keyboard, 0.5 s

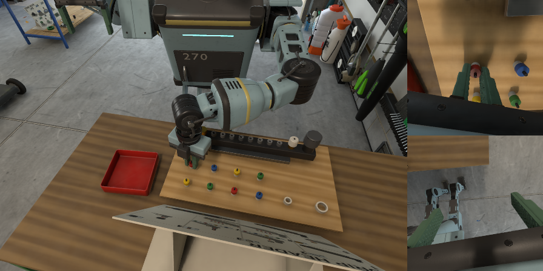R -344 305 714, 0 100 0, -100 0 7, 110. L -43 593 424, 0 100 -1, 89 0 -46, 16. Base. Camera 629, -1 74 67, 100 1 0

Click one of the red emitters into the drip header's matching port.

L> d19 r22 w4 q4 x16
